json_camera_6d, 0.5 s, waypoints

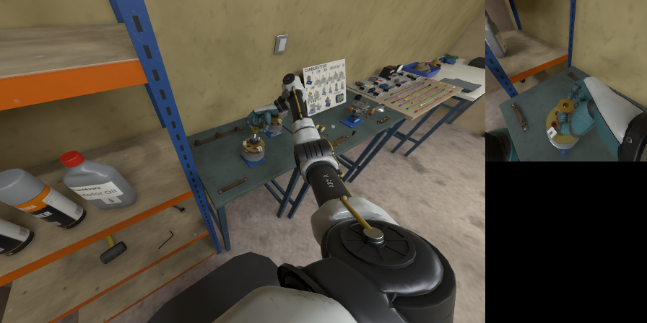R 53 -135 720, -34 90 27, -87 -41 27, 17, tips 17 24 107, 17 68 107, 6 45 63, -10 43 56, -22 42 51. Base. Head -31 46. Camera 611, 1 -68 -74
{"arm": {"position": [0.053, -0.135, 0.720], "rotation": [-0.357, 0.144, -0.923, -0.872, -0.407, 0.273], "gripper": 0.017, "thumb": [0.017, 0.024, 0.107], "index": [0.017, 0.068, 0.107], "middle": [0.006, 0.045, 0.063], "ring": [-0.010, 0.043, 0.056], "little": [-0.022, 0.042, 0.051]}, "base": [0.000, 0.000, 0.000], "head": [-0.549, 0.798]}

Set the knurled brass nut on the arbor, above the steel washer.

{"arm": {"position": [0.053, -0.129, 0.724], "rotation": [-0.356, 0.164, -0.920, -0.876, -0.401, 0.267], "gripper": 0.002, "thumb": [0.017, 0.029, 0.105], "index": [0.018, 0.061, 0.105], "middle": [0.006, 0.045, 0.063], "ring": [-0.010, 0.043, 0.056], "little": [-0.022, 0.042, 0.051]}, "base": [0.000, 0.000, 0.000], "head": [-0.548, 0.798]}
